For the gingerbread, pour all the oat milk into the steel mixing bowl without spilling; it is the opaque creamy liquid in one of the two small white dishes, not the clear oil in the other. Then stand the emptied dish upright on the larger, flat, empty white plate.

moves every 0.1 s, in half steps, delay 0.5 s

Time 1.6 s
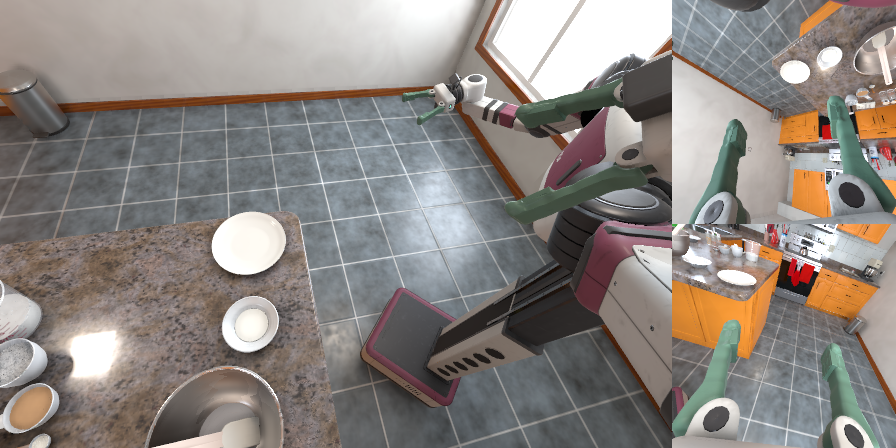C556 R574646457407524472470498595100e663627427 L552553304457583535474526407100e560538236

hold
L495504503
L487512509499498498500
L473528521501494497500
L458544532503492494500
L447556540505492493500
L438566545507492492500
L437572543510492493500
L438574540511490492500e476520506
L438574536514490492500e483526502
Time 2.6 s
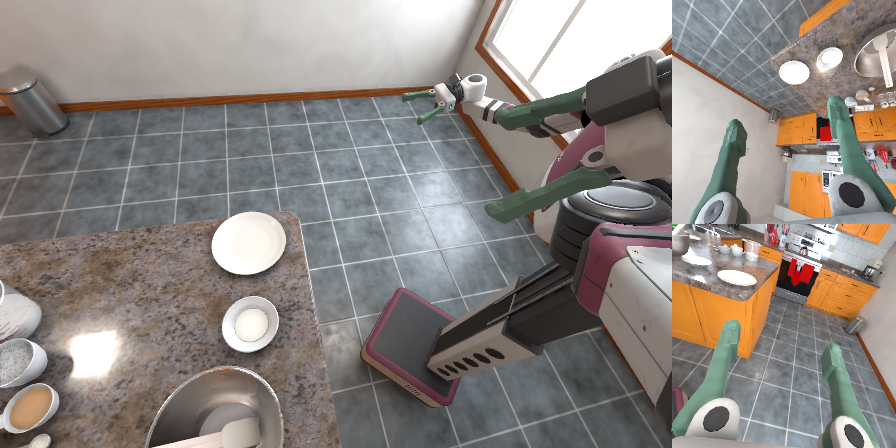C556 R574645457407524472470498595100e663627427 L548557307457584534477526406100e559538237

L440576532515492494500
L442580531519492494500e477548499
L438584524522492495500e508512489
L441584516523492497500e521490489
L446584509526492497490
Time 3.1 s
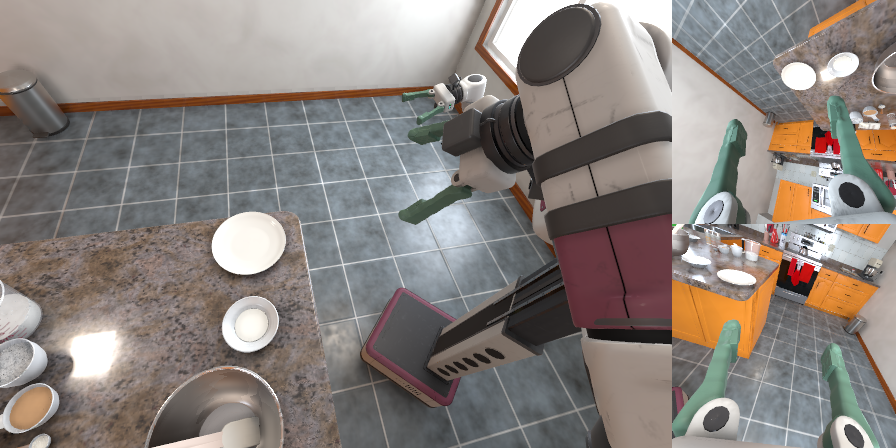C556 R573646457407524472470498595100e663626427 L531577319462585537488535407100e548544240

L448586501530492497500
L449588494533490498481
L450588484533488503500
L456584478534486504479
L463578474532484505500
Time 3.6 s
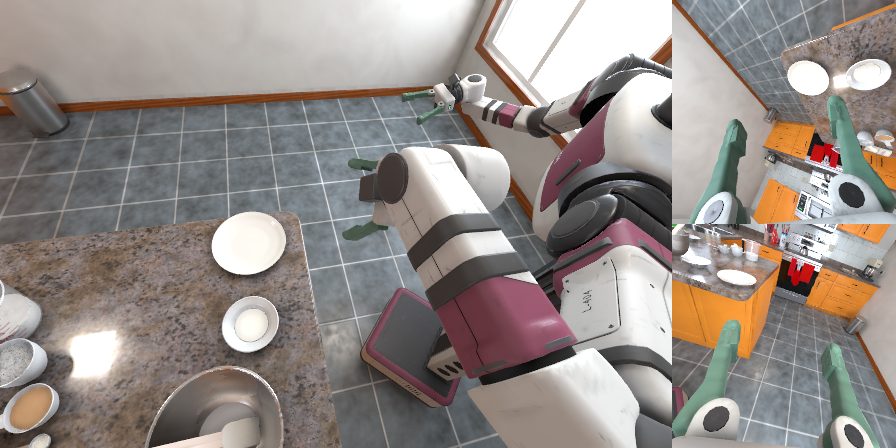C556 R573646457407524472470498595100e663627427 L514600325463578550497553415100e546551239

L470572471531480506486
L477568469527476508500
L479564470525474509484
L480560472524472507500
L482558471522470506485
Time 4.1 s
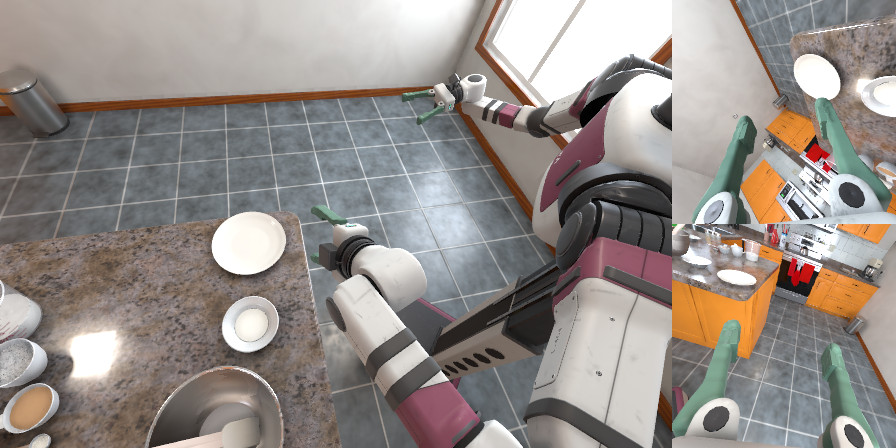C556 R573646457407524472470498595100e663627427 L502623322457559568504577436071e550577232

L487556471517468507500
L489552472515468506485
L490548473515466503500
L491546475512466501484e558560564
L492544477509466500500e548550563
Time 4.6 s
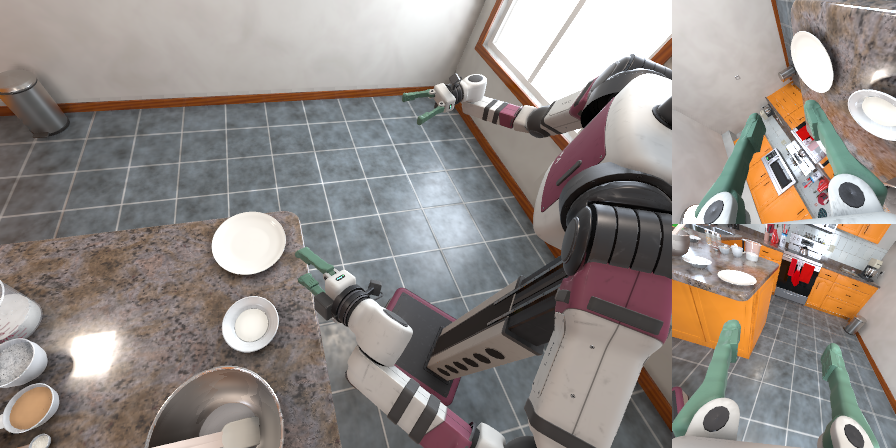C556 R574646457407524472470498595100e663627427 L496641314437538568510591460050e570610234

L493542479508464498500e540540560
L494532481507468496500e537536564
L495524487503476494500e532532564
L498522492501482493500e521520548
L501518493502484495500e509512529
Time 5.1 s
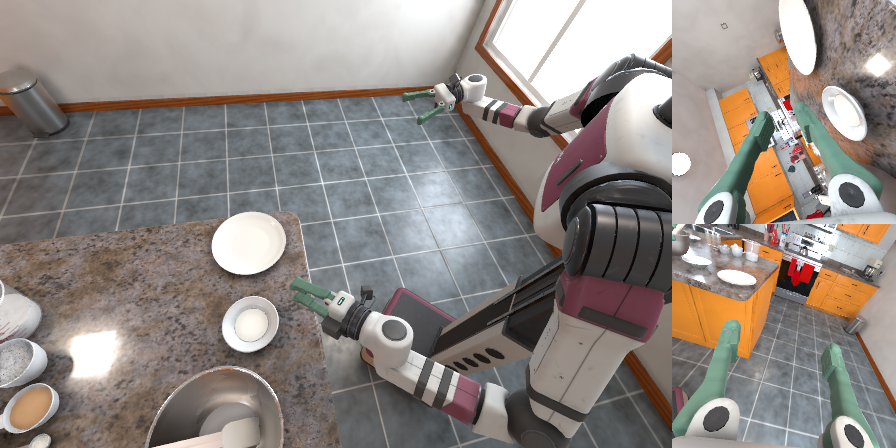C556 R574646457407524472470498595100e663626427 L493653307419527552517596476028e588630248

L497518490501480493500
L495524487502472487500
L496526488502470483500
L498526488500470479500
L499522489499472478500
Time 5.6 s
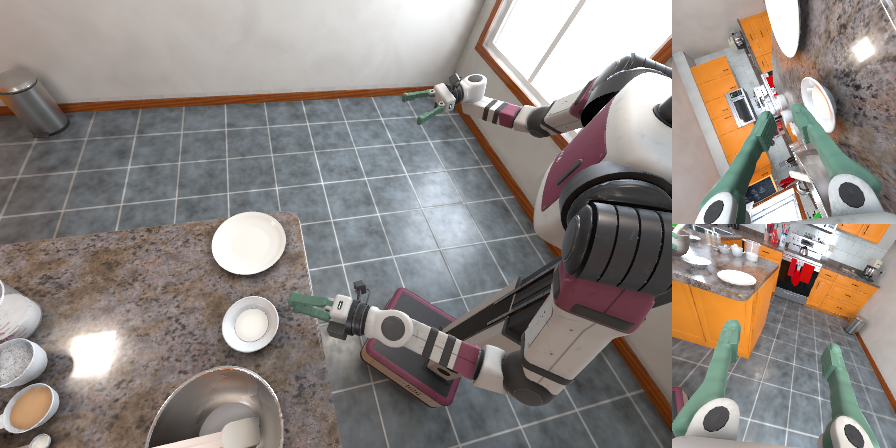C556 R574646457407524472470498595100e663626427 L492662303409530530527595487022e597639264

L500520491499476478500
L501514493501480481500
L501510497500488487500
L502506499500494491500
hold
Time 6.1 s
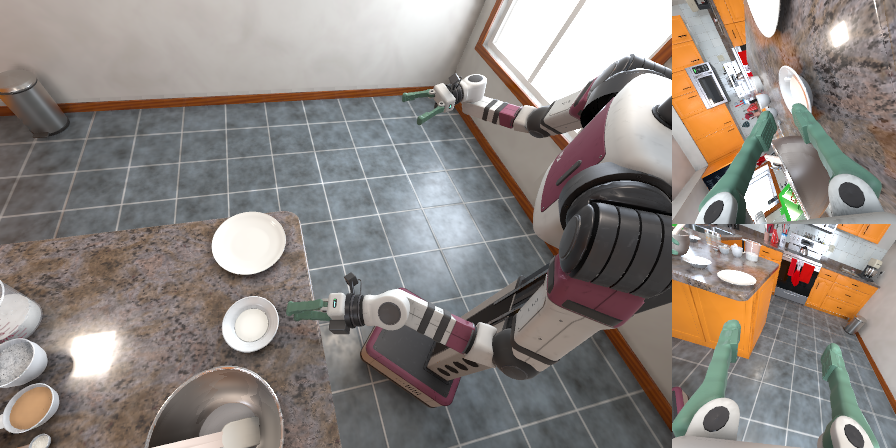C556 R574646457407524472470498595100e663627427 L491669300410543507543590497022e597642275

hold
hold
L495510498
L486522496
L473532496
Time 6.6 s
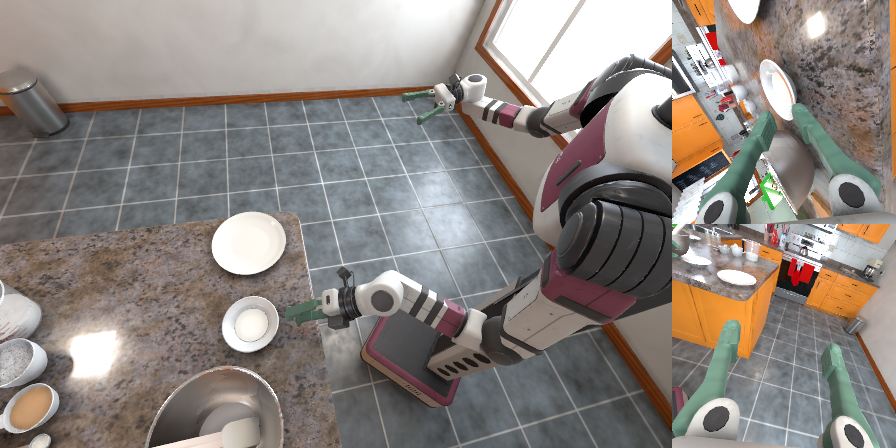C556 R574646457407524472470498595100e663627427 L491672299416555496555584503022e594644281

L464538497
L464534497
L470526498
L477518499
L484512500
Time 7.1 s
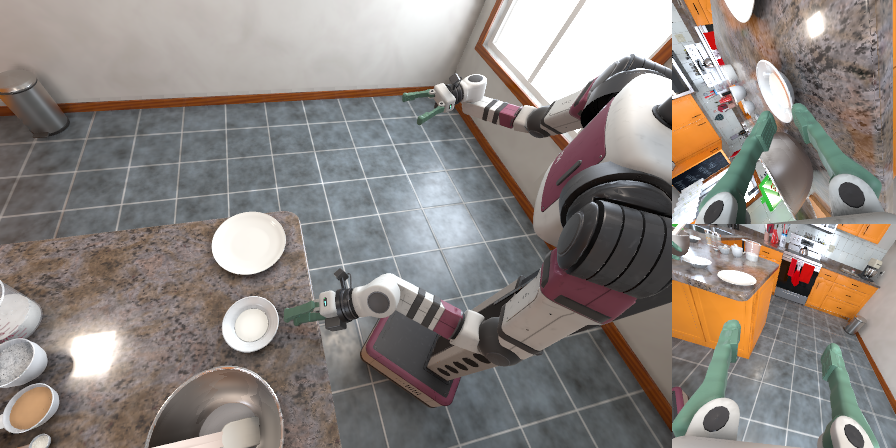C556 R574646457407524472470498595100e663627427 L489675298416555496555584503022e592644280

L493506499
hold
hold
L500500500500500500478
hold
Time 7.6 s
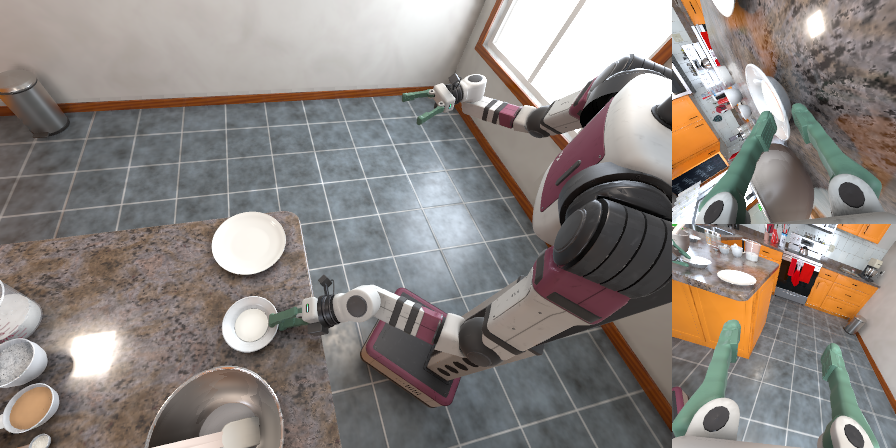C556 R573646457407524472470498595100e663627427 L481683298416555496554584503022e583643280

hold
hold
hold
hold
hold
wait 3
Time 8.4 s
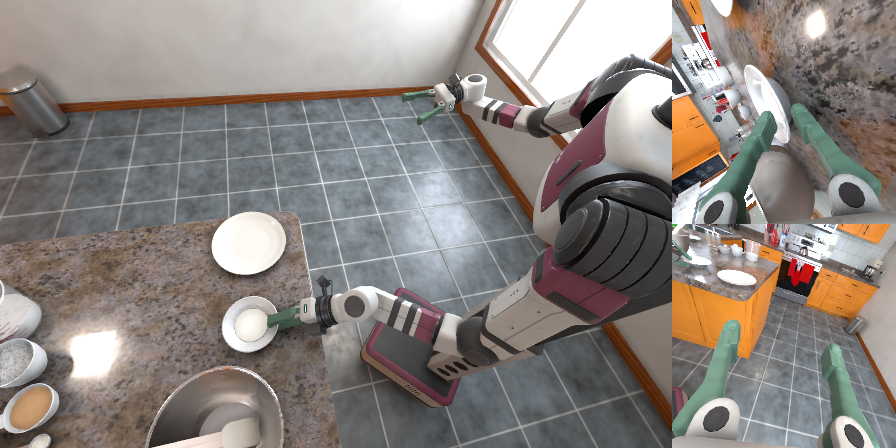C556 R574646457407524472470498595100e663627427 L480683298416555496554584503018e582643280

L499498498499498503500
L499496498498498513500
L501492497499500523500
L502484499498502526500
L501474502499502523500
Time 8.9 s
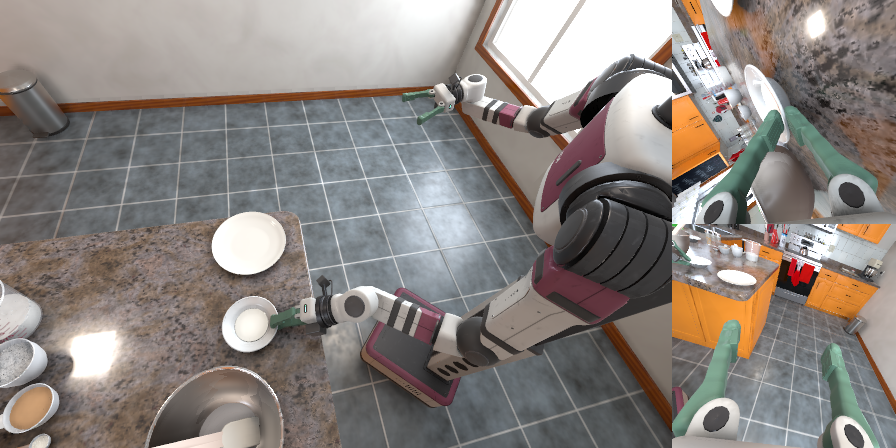C556 R574646457407524472470498595100e663627427 L480683298416554496554584503003e582643280

L501462502500500516500
L501454502500500509500
L501458502
L500468500499500503500
L500480500
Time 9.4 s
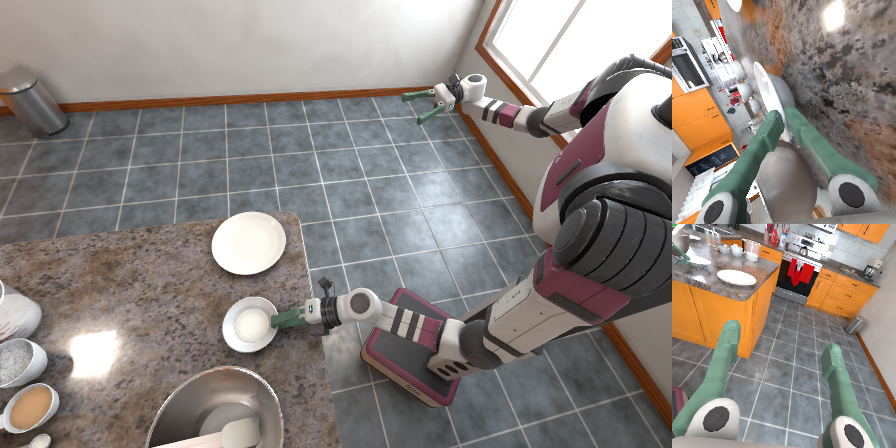C556 R573646457407524472470498595100e663627427 L480681297409542494542591502003e583643278

hold
L500498500501500502500
hold
hold
hold
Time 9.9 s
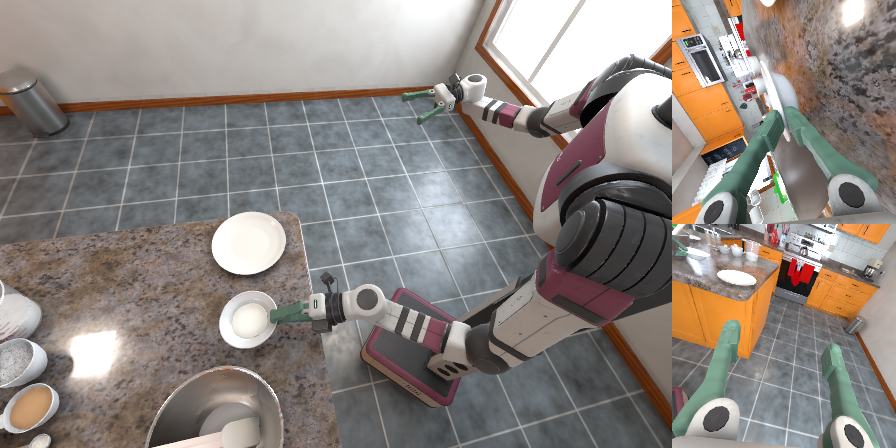C556 R573646457407524472470498595100e663627427 L480672298407535495535594502002e585643277

hold
hold
hold
hold
hold
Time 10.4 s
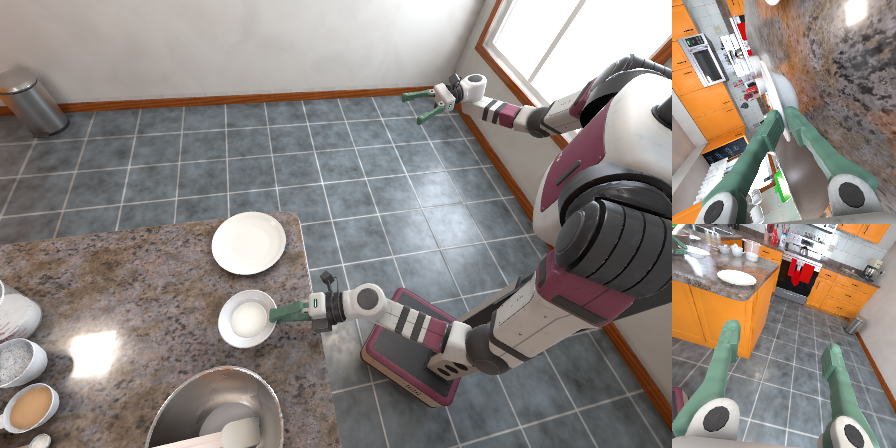C556 R573646457407524472470498595100e663627427 L480671298406534495534594502002e586643277

hold
L500490500
L501480497
L501462493501498502500
L500446487502496504500
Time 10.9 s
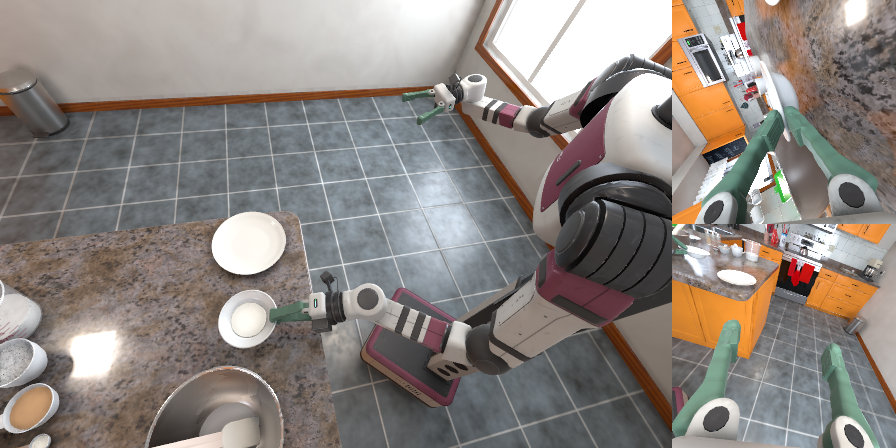C556 R573646457407524472470498595100e663627427 L480671298406534495534594502002e586643277

L498434471504496503500
L496430454504494503500
L494438438501492502500
L493450424499492503500
L491466416504492503500
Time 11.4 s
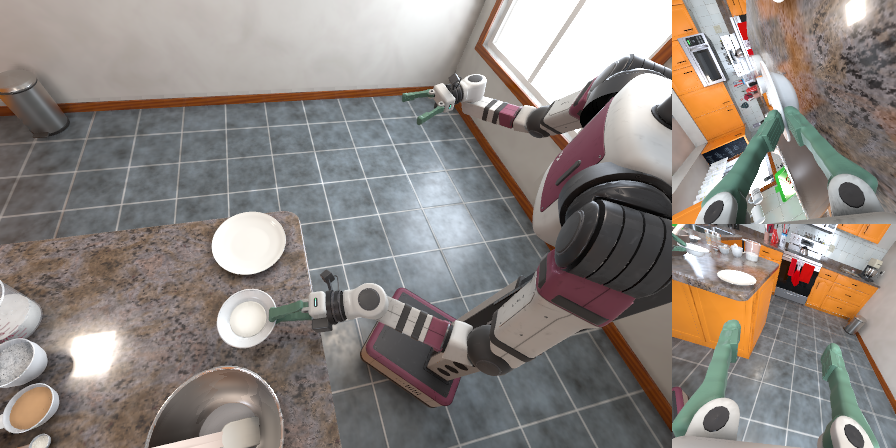C556 R573646457407524472470498595100e663627427 L480666297406534495534594503002e586643276

L489480422508492502500
L491488446518490504500
L493490474528488505500
L493492492530488504500
L494494501529488503500
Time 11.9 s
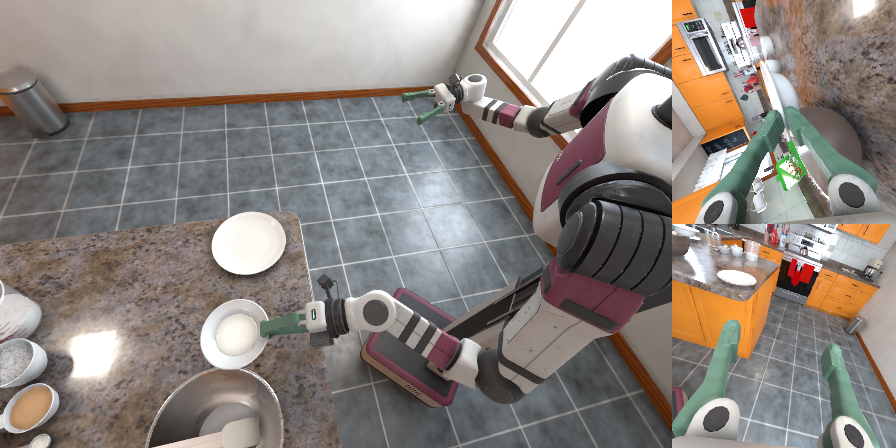C556 R574646457407524472470498595100e663627427 L479650283406534491533594506002e584638263

L494494501528488501500
L495496498528490501500
L494496497530490500500
L494498497529490498500
L496498497528488496500
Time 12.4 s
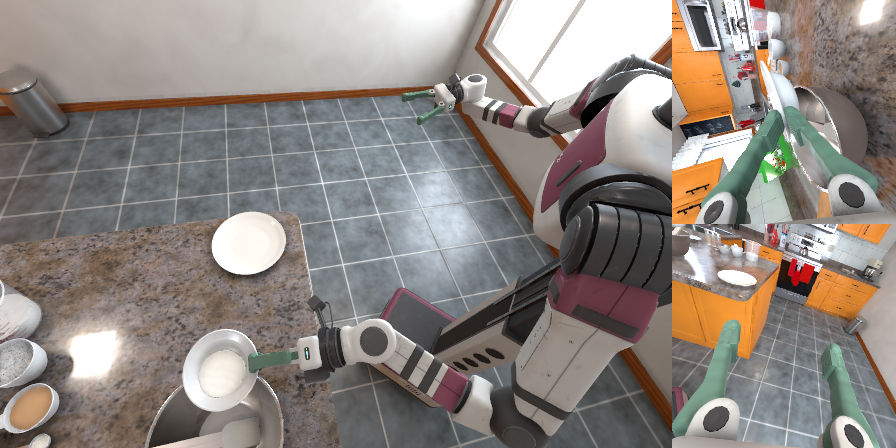C556 R573646457407524472470498595100e663627427 L476647270407534489530591528002e581630250

L496498497526488497500
L495498496526488497500
L496500493528488496500
L496500493527488495500
L496500493527488495500
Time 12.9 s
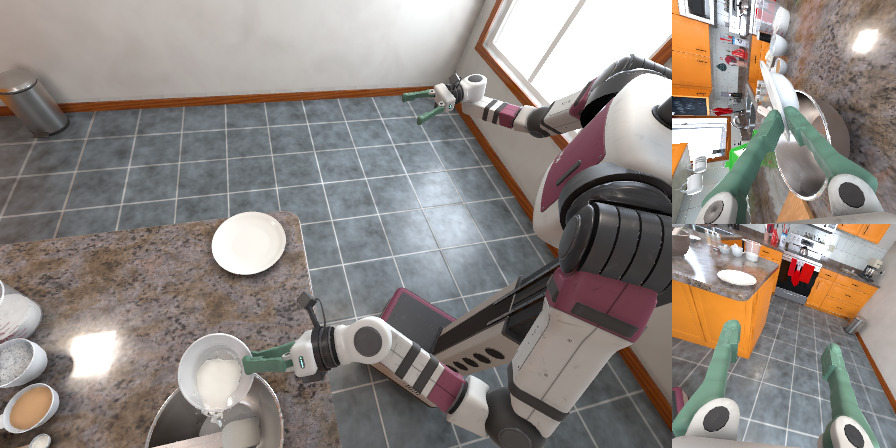C556 R574646457407524472470498595100e663627427 L474646270408537489526581552002e578629249

L495500491525486496500
L495500491526486497500
L495498491528486496500
L496498488528484496500
L495498487528482496500
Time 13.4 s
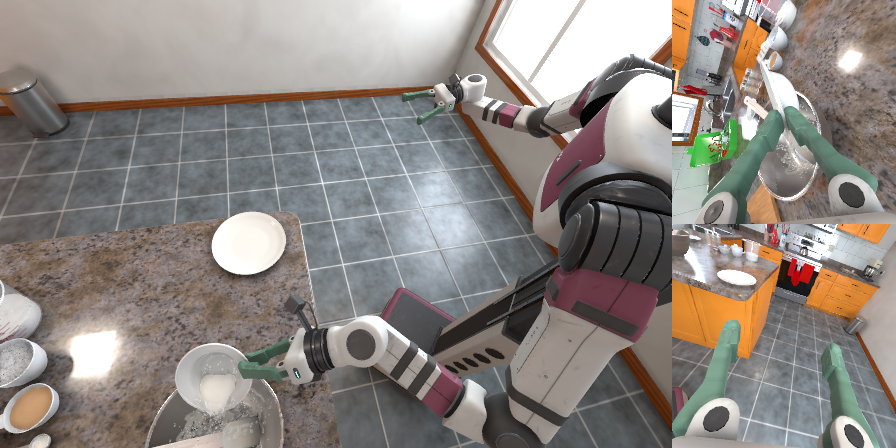C556 R573646457407524472470498595100e663627427 L473646269411545489521561576002e575626247

L493498488530482497500
L495496487530482500500
L496494484530482500500
L496492484530482502500
L499492485530480504500
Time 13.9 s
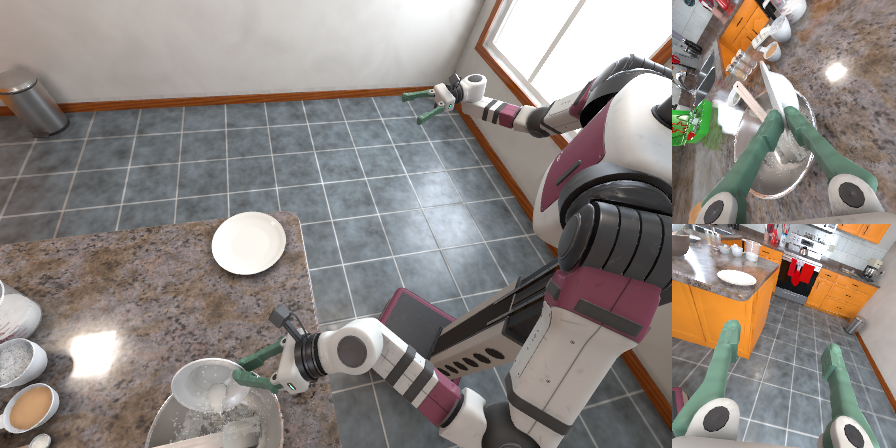C556 R573646457407524472470498595100e663627427 L471646267414550489513541590002e572622243

L500492484528480505500
L500492487527482504500
L501494488522486504500
L501496490518488504500
L501496493513492502500
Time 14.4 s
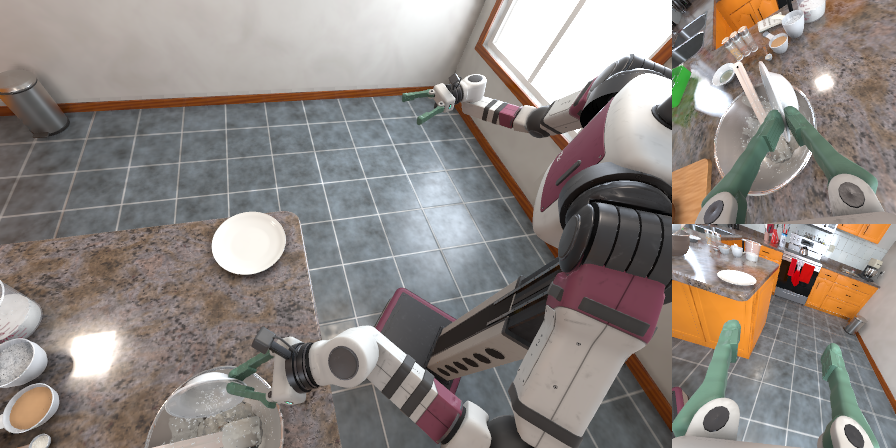C556 R573646457407524472470498595100e663627427 L470645263417555490497513599002e569616239

L501498497507496501500
L502498499503498501500
hold
hold
hold
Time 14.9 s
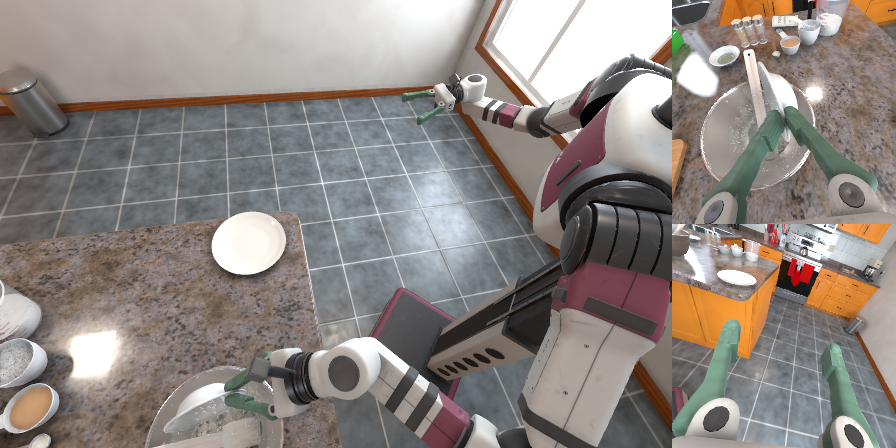C556 R573646457407524472470498595100e663627427 L470644258417554490479486597002e569612235

hold
hold
hold
hold
hold
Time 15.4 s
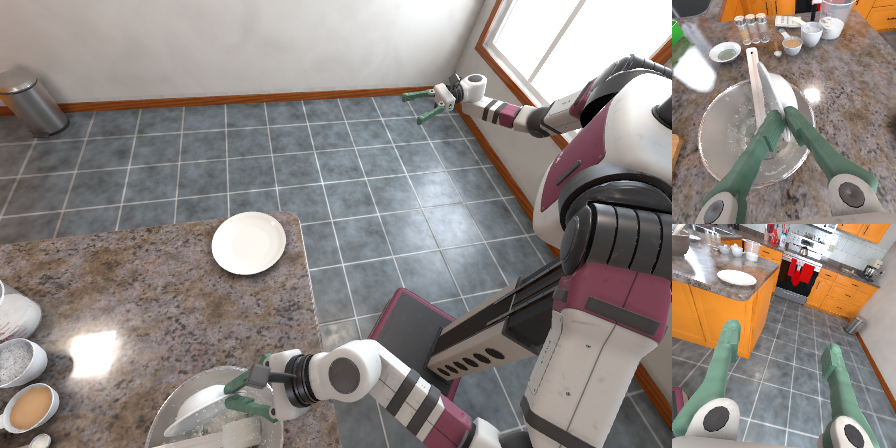C556 R573646457407524472470498595100e663627427 L470643258417554490477483596002e570611235

hold
hold
hold
hold
hold
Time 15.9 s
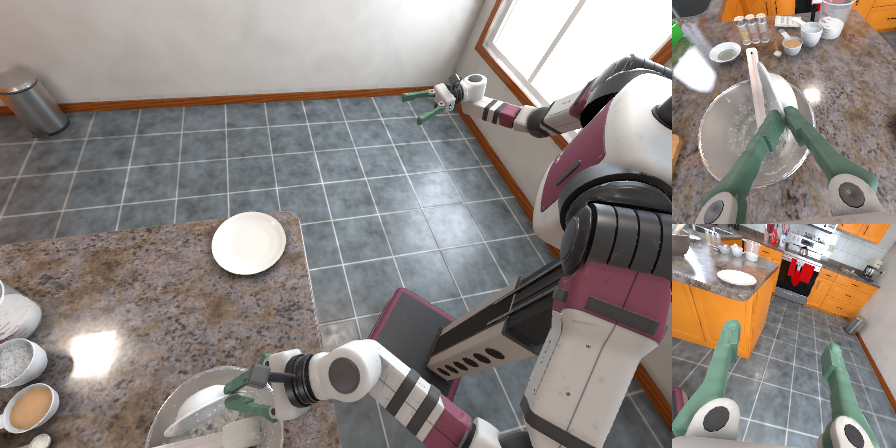C556 R573646457407524472470498595100e663627427 L470643258417554490477483596002e569611235

hold
hold
hold
hold
hold
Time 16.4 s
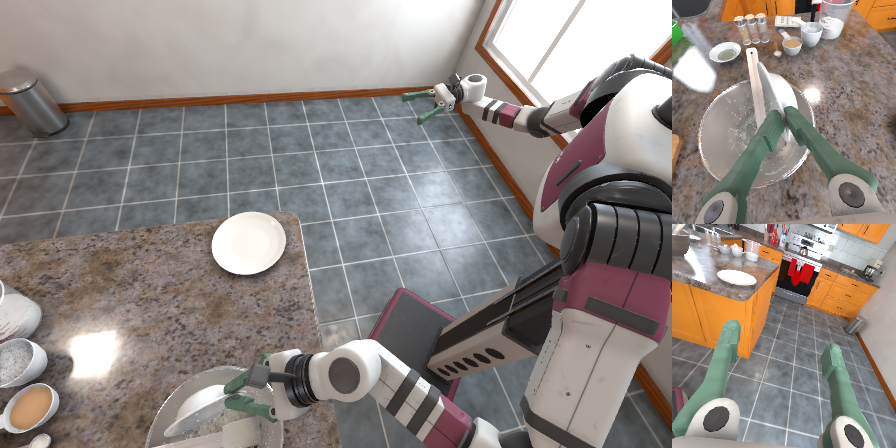C556 R573646457407524472470498595100e663627427 L470643258417554490477483596002e569611235

hold
hold
hold
hold
hold
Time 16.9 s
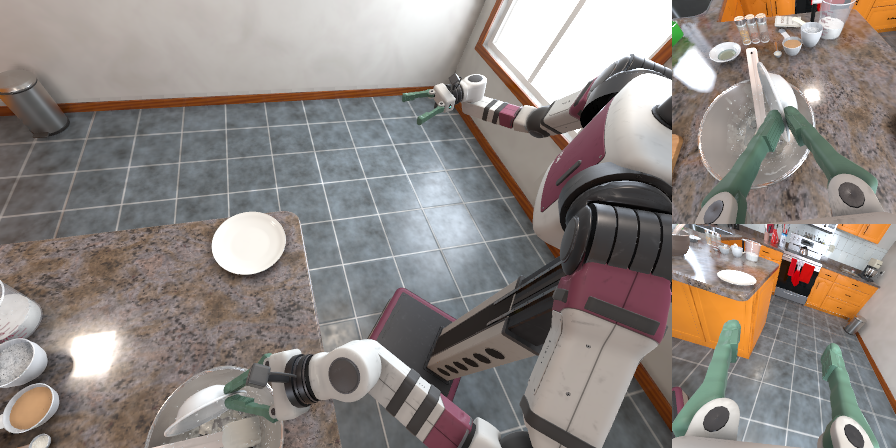C556 R573646457407524472470498595100e663627427 L470643258417554490477483596002e570611235

hold
hold
hold
hold
hold
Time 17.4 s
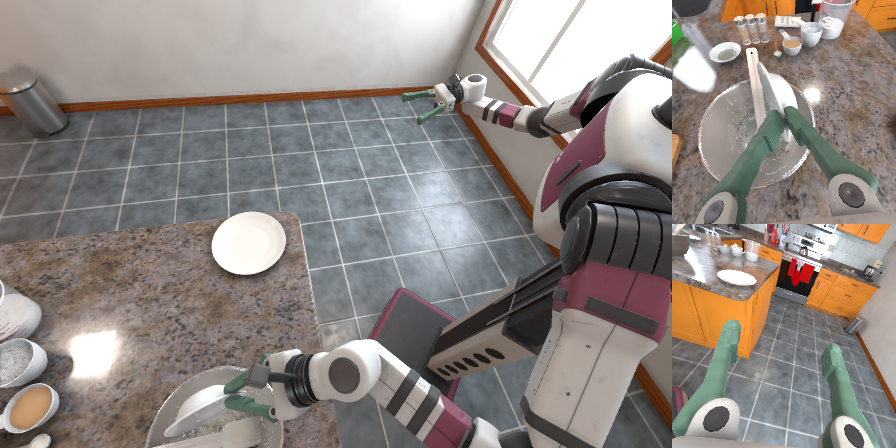C556 R573646457407524472470498595100e663627427 L470643258417554490477483596002e570611235

hold
hold
hold
hold
hold
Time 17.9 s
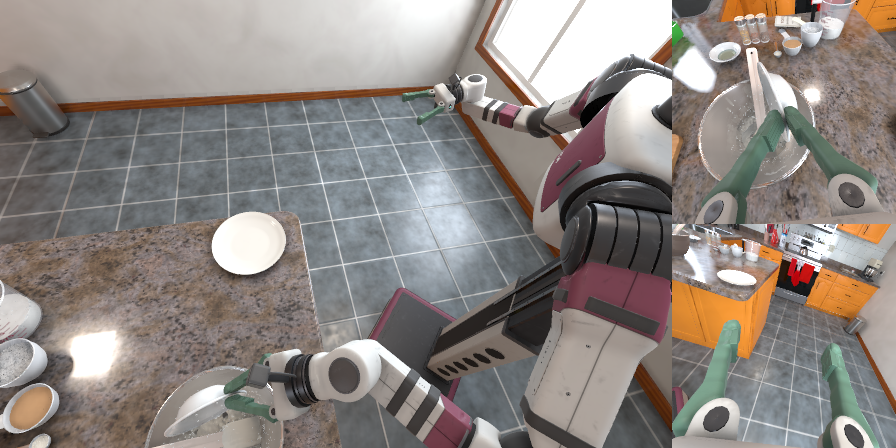C556 R573646457407524472470498595100e663627427 L470643258417554490477483596002e570611235

hold
hold
hold
hold
hold
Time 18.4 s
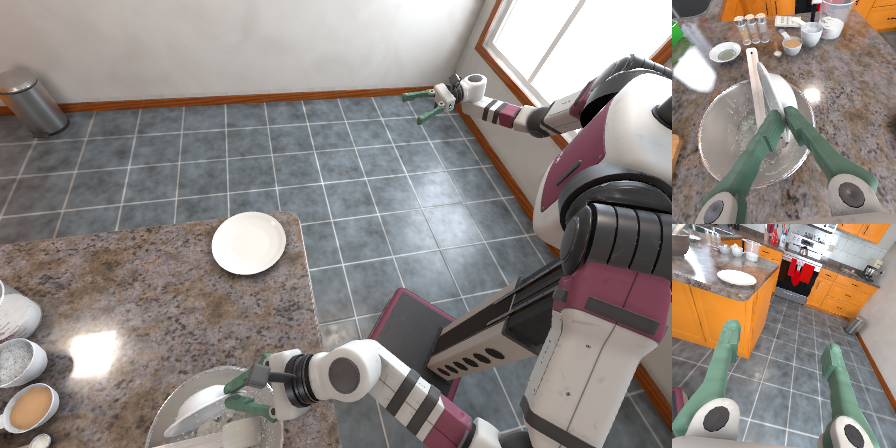C556 R573646457407524472470498595100e663627427 L470643258417554490477483596002e570611235

hold
hold
hold
hold
hold
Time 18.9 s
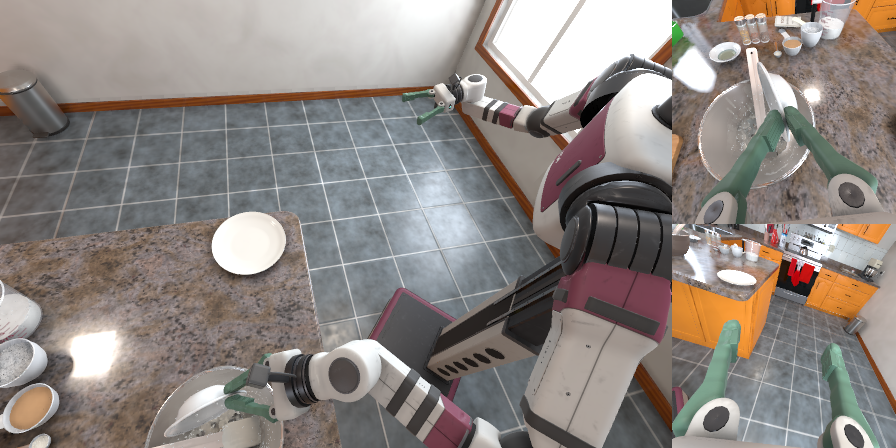C556 R573646457407524472470498595100e663627427 L470643258417554490477483596002e570611235

hold
hold
hold
hold
hold
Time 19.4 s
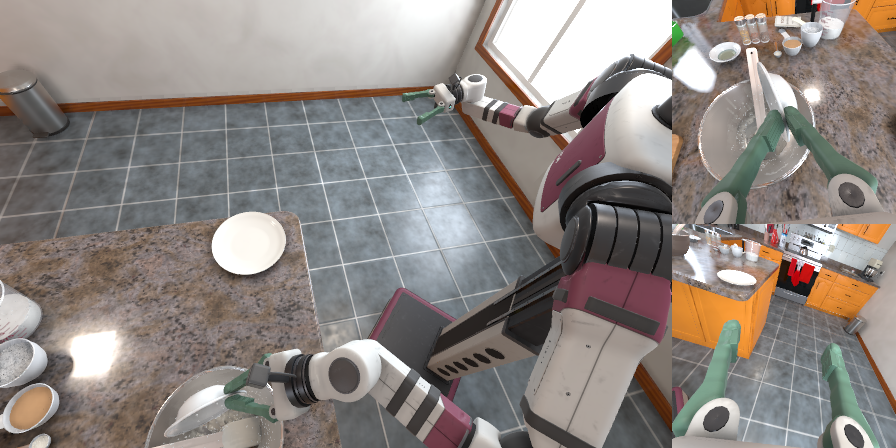C556 R573646457407524472470498595100e663627427 L470643258417554490477483596002e570611235

hold
L500500500497502499500
L500500500493504499500
L500498500486508499500
L500498500478514498500
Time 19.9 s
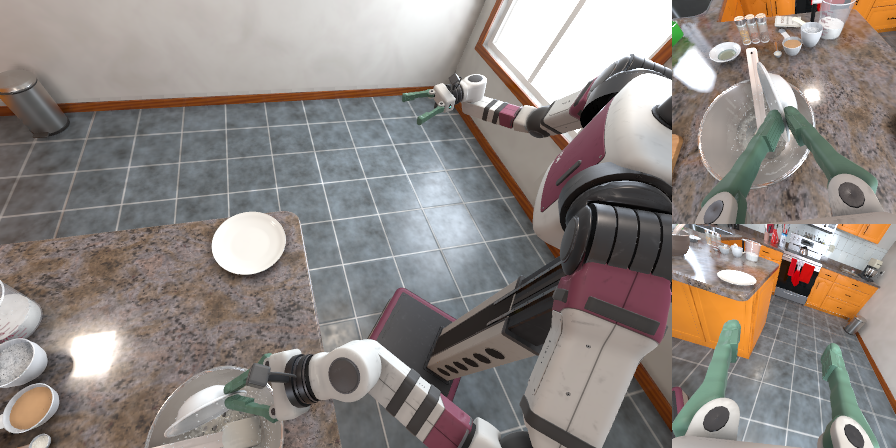C556 R573646457407524472470498595100e663627427 L470643258417554490477483596002e570611235

L500498500471518497500
L502500499467522497500
L503500501462524498500
L501498502460526497500
L500498504460526497500
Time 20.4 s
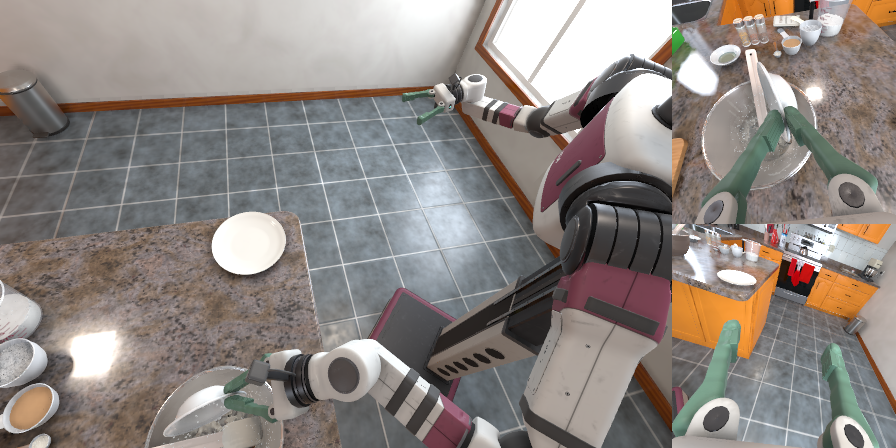C556 R573646457407524472470498595100e663627427 L470643258417555489480489597002e569611235

L500496509460526497500
L500492521460526497500
L499488532460526497500
L500486546460526497500
L500484559462528498500
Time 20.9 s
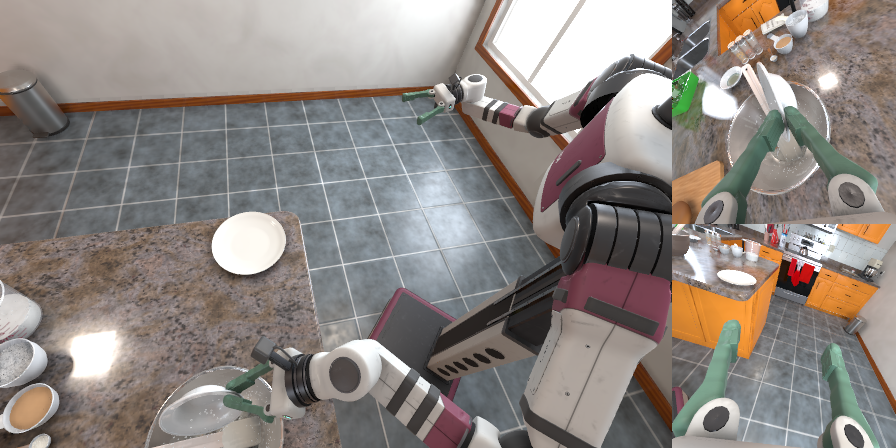C556 R573646457407524472470498595100e663627427 L470643258416554489502522598002e570612235

L500484571463530499500
L499484578463532499500
L498486585465534498500
L498488590466536500500
L498494590467538502500
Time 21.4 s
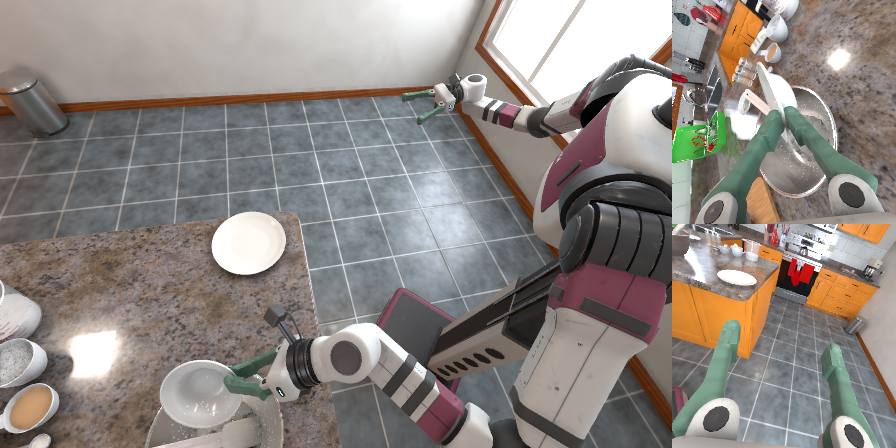C556 R573646457407524472470498595100e663627427 L470641265416553490526556578002e568617240

L500498589470538503500
L499504591471540505500
L499510596473540505500
L500518598478540505500
L501524599480538504500
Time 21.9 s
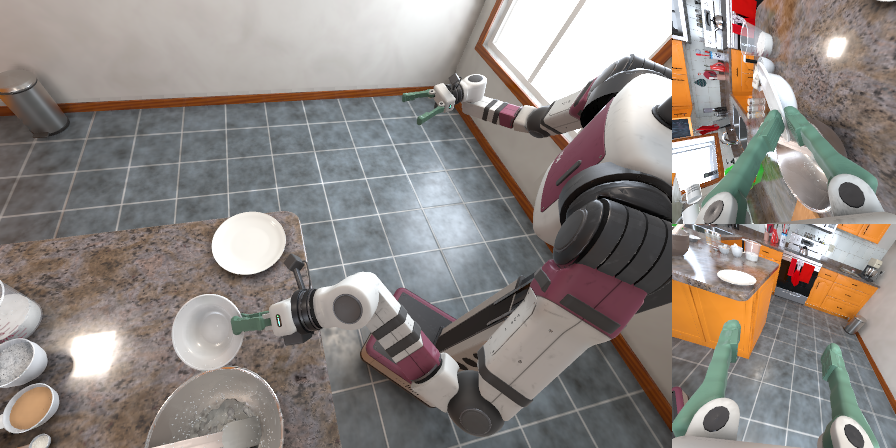C556 R573646457407524472470498595100e663627427 L469637287414551498546577544002e564630257

L501534599485534506500
L500546598491532505500
L500558589495526503500
L501568577498522501500
L501576565500518500500
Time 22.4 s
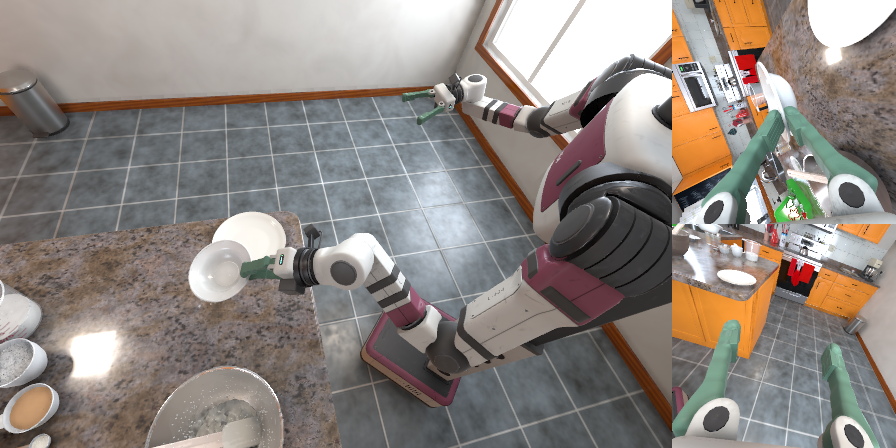C556 R573646457407524472470498595100e663627427 L469640313415550517551586503002e564639278

L502584549502514499500
L501580531502508499500
L501570515500504500500
L502556504
L501544497
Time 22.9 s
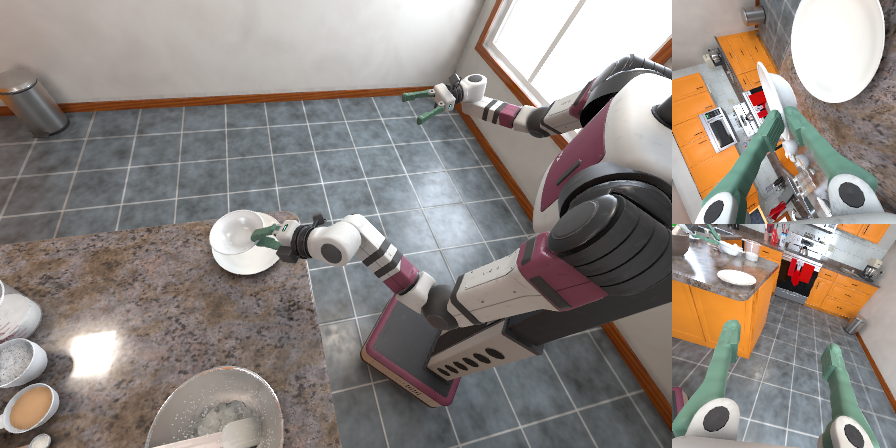C556 R574646457407524472470498595100e663627427 L469652337420550533547587483002e567641296

L501534497
L501528497
L501522497
L501520497
L502512499
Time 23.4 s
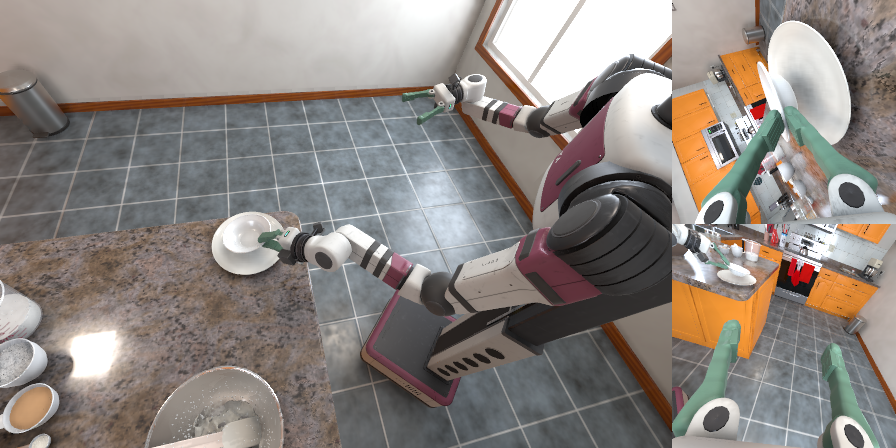C556 R573646457407524472470498595100e663627427 L469673348423550541545587479002e567641302

hold
hold
hold
hold
hold
